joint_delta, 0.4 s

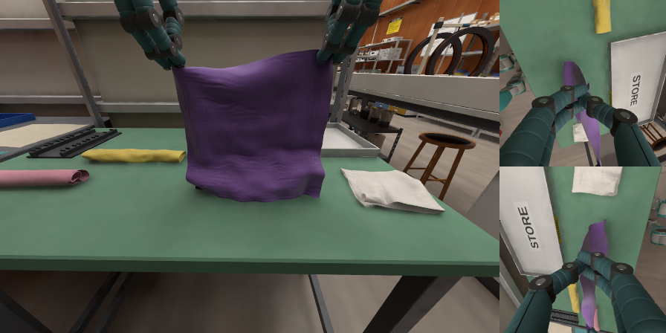R joints 91 54 -55 101 90 -94 -113, 491 -113 231, 21 13 -97, -98 3 -21, 0, tips 0 -3 146, 12 1 147, -12 5 148. L joints 97 56 -65 101 -86 87 53, 489 108 225, 20 -14 -97, 95 -23 23, 0, tips 0 2 145, 12 -2 148, -12 -2 147. Torso joints 484. Base. Head 0 29. Camera 199 0 207, 88 0 -48, 0 -100 0

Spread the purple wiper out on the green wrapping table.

R472478478458436548464500t500515492i500489495m500487494 L471474479454441455470500t500489495i500511494m500510495 B500500500 E500499
